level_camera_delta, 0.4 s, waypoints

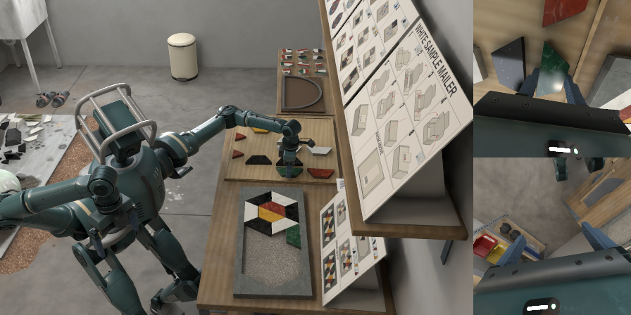R -347 970 895, 0 100 0, 61 0 79, 110. L 183 1260 1525, 0 100 1, -15 1 -99, 49. Base. Camera 2130, -2 61 79, 100 3 0

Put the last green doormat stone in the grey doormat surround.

L498479495500497500490 B500500500
